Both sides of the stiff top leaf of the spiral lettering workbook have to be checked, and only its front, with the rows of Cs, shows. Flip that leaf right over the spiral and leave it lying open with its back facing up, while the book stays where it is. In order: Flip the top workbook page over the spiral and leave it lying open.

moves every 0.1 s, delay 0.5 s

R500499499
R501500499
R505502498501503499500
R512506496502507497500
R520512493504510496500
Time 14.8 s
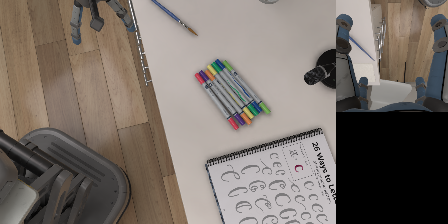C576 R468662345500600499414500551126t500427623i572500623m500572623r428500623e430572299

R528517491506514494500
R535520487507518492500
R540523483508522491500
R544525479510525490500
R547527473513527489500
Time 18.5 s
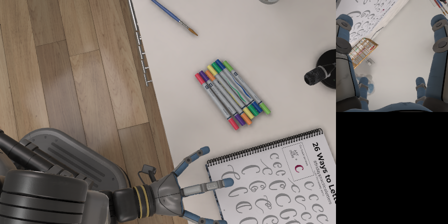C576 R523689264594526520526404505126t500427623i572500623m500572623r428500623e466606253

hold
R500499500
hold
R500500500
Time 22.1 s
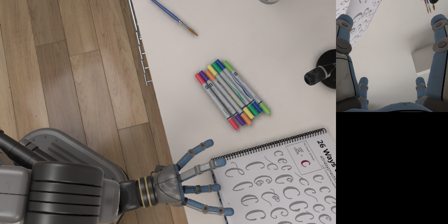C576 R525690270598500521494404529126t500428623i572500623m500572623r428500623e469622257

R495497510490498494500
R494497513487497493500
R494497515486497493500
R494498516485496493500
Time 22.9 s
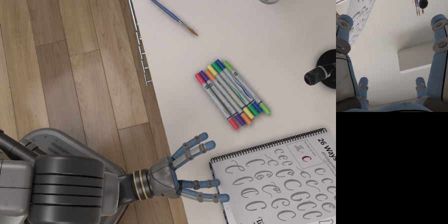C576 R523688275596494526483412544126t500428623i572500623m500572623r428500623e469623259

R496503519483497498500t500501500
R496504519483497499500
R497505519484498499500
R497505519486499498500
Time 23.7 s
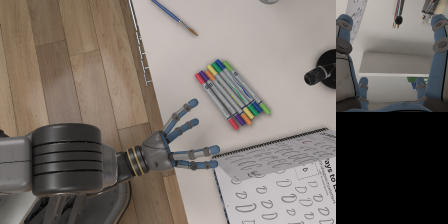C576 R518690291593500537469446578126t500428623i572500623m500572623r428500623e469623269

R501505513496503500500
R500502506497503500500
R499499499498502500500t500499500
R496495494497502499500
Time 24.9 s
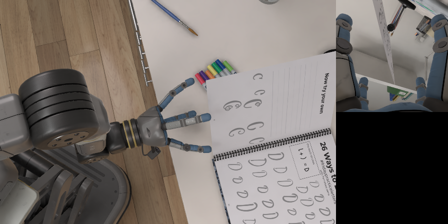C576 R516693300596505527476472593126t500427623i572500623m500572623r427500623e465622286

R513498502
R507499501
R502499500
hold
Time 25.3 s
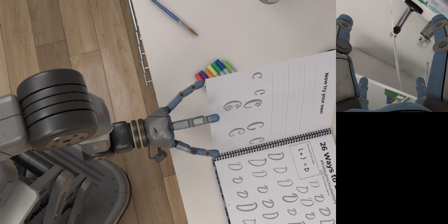C576 R522691298597505522479479595126t500428623i572500623m500572623r427500623e465620285

hold
Rt500498499i499500500m500499500r501500500
Rt500513504i491500503m500491503r509500503
hold
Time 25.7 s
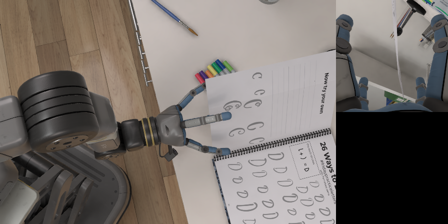C576 R526691299597505522479479596126t500428623i572500623m500572623r427500623e465620285

Rt500513505i491500503m500491503r509500503
Rt500513503i491500502m500491502r509500502
Rt500513502i491500502m500491502r509500502
Rt500514502i491500502m500491502r509500502
Rt500514501i491500501m500491501r509500501
Rt500514500i491500501m500491501r509500501
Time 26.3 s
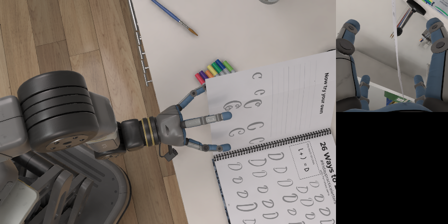C576 R526691299597505522479479596114t500438627i566500626m500566626r434500625e465620285

Rt500514500i491500501m500491501r509500501
Rt500514499i491500501m500491501r509500501
Rt500515497i491500500m500491500r509500500
Rt500515496i491500500m500491500r509500500
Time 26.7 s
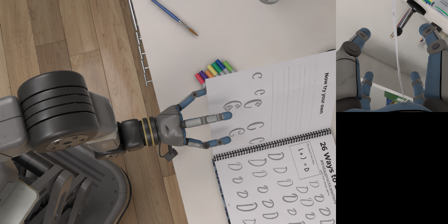C576 R526691299597505522479479596090t500453630i556500628m500556628r444500628e465620285

Rt500515496i491500500m500491500r509500500
Rt500512496i491500499m500491499r509500499
Rt500510497i491500499m500491499r509500499
Rt500510497i491500499m500491499r509500499
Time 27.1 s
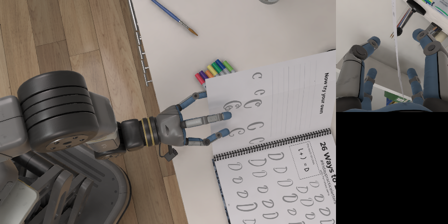C576 R526691299597505522479479596063t500470629i546500629m500546629r454500629e465620285

Rt500508498i492500499m500492499r508500499
Rt500506498i492500499m500492499r508500499
Ri492500499m500492499r508500499
Ri493500499m500493499r507500499
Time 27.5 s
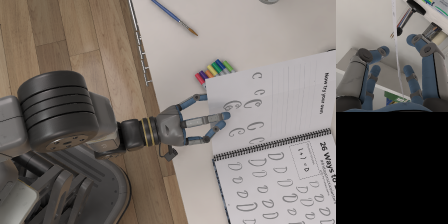C576 R526691299597505522479479596036t500487625i536500628m500536628r464500628e465620285

Ri493500499m500493499r507500499
Ri493500498m500493498r507500498
Rt500501499i493500498m500493498r507500498
Rt500502498i493500498m500493498r507500498
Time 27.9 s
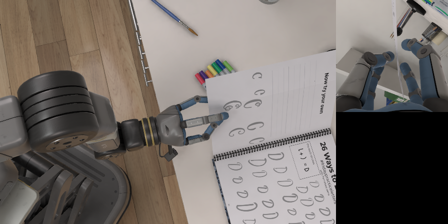C576 R526691299597505522479479596017t500496622i527500627m500527627r473500627e465620285

Ri494500498m500494498r506500498
Rt500501499i494500498m500494498r506500498
Rt500500499i494500498m500494498r505500498
Rt500498502r505500499
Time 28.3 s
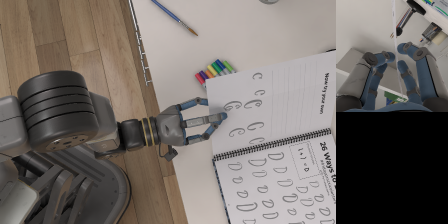C576 R526691299597505522479479596009t500497621i519500626m500519626r481500626e465620285

Rt500497502r505500499
Rt500497503
Rt500497503i498499500m499498500r506500498
R499499498t500499502i498499500m499499500r507500497
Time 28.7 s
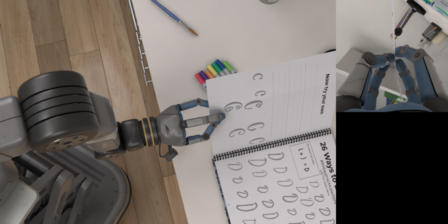C576 R526691299597505522479479596003t500498620i513500624m500514624r488500624e465620285

R497497493504499501500
R495495487507498502500t500502498
R493494483508497502500i498500499m500498499
R491495482507497501500
R490497482505496501500
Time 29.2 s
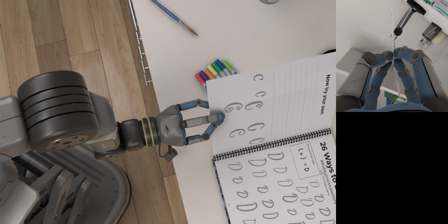C576 R526691299597505522479479596004t500494623i511500624m500512624r491500624e465620285

R488497482503495501500m500497499
R487498481502495501500m500497499
R488498482502495500500m500496499
R490499486500495500500
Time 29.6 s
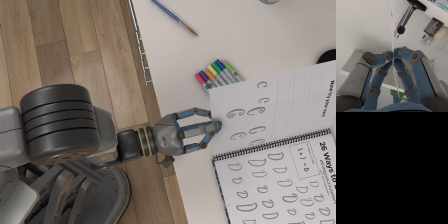C576 R524689294597505526477470593003t500494623i511500624m500511624r491500623e467618280

R491500490497496499500
R492502495494497499500
R492504501492498499500
R493505507489498498500
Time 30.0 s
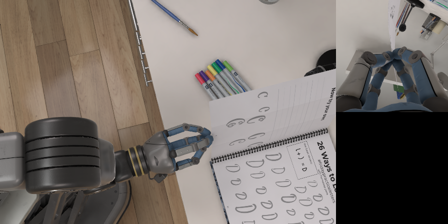C576 R519688286595505532472465589001t500495622i510500624m500509623r492500623e468617270

R493508511486498496500
R493510512484499496500
R493511513483499497500
R494511512483499497500
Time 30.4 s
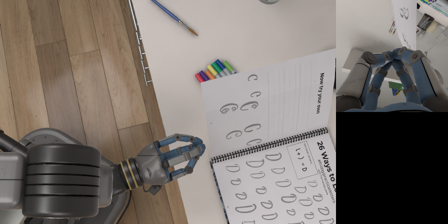C576 R515689283593506537466470589000t500495622i510500624m500508623r491500623e469618262

R495511512484499498500
R498511512485499499500
R500510513486499500500
R503509515487500501500
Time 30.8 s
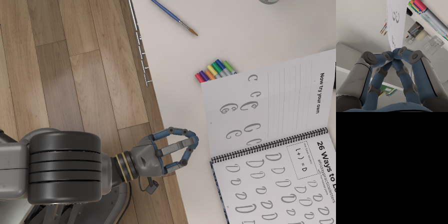C576 R513693288592510537463492593000t500495622i510500624m500508623r491500623e469620266

R506508517488501502500
R508508517489502502500
R508508516489502502500
R508508515489501502500
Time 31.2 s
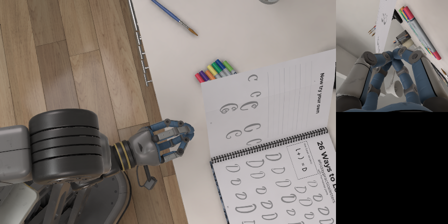C576 R511699293592516536462514591000t500495622i510500624m500508623r491500623e468622273

R508508514489500503500
R507508511489500503500
R505508508490499503500
R503508506490498504500
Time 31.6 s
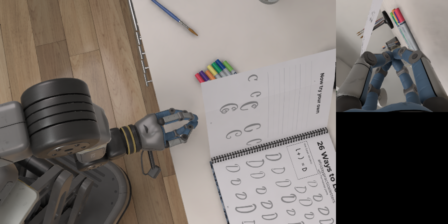C576 R514703300592524531462530588000t500495622i510500624m500508623r491500623e466621283

R502507504491498504500
R501504502
hold
R499499499500500500500
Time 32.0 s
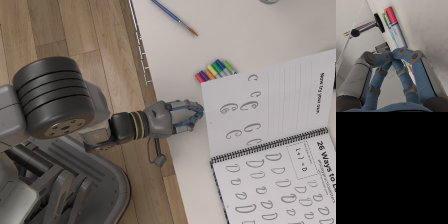C576 R518708306591533526461544581000t500495622i510500624m500508623r491500623e463621290

hold
Rt500492501i504500500m500505500r495500500
Rt500480501i515500500m500517500r483500500
Rt500470501i527500500m500529500r472500500
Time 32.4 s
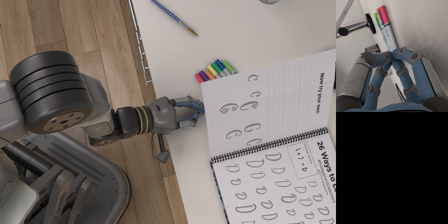C576 R518710308589539525458549576000t500495622i510500624m500508623r491500623e463620291

R498499499t500463500i536500500m500537500r463500500
R495499498t500461500i541500500m500541500r459500500
R489500497t500461499i553500496m500542499r458500499
R484502495t500474500i557500492m500530499
R480501494i557500484
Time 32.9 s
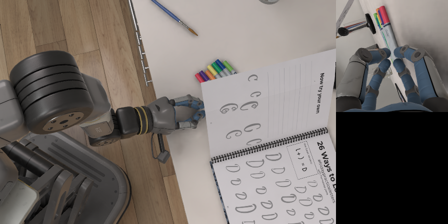C576 R518710308589539525458549576019t500483623i516500624m500515623r484500623e463620291

R476499492t500495499i557500480
R474493492i556500474
R474486492i556500470
R477478493i551500467
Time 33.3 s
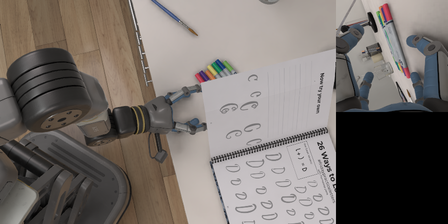C576 R516708308589537525458550576112t500437624i539500627m500562625r438500625e462619292

R480472494
R485469495i522500480
R489470497i485500511
R494481498500500500500i474500519
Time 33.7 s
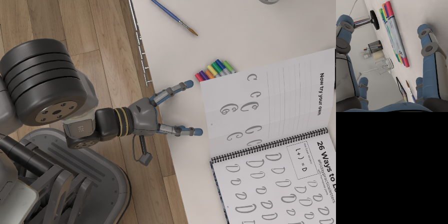C576 R508703306590537525458550576126t500428623i561500629m500573623r428500623e461616293

Ri472500519
Ri482500510
hold
hold
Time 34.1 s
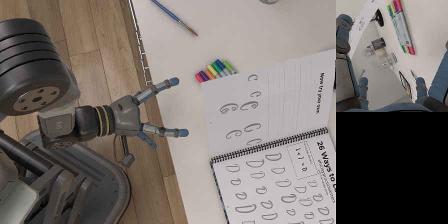C576 R500692303589539525457549576126t500427623i603500602m500573623r427500623e458604294

hold
R504500497506501499500
R508501494513503498500
R511501493517504497500
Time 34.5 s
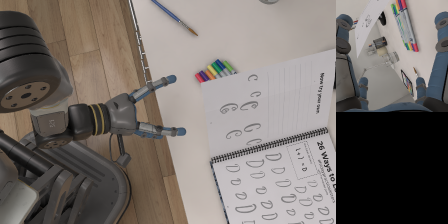C576 R499689303589539525457549576126t500427623i575500622m500573623r427500623e457599294

R512501493518504497500
R514501493518503497500
R515501493518503497500
R515501493518504497500
